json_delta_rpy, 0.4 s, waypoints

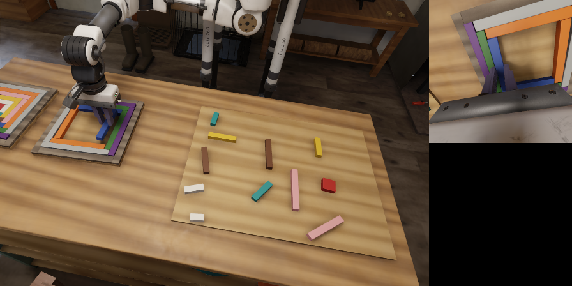R 663 -364 60, 6 1 -100, 6 -100 -1, 16. Base. Camera 1125 13 641, -61 -6 -79, -17 98 6

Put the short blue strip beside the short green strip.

{"arm": {"position": {"x": -0.5, "y": 2.9, "z": -1.4}, "rotation": {"roll": 0.0, "pitch": -0.1, "yaw": 0.0}, "grip": 0.08}}
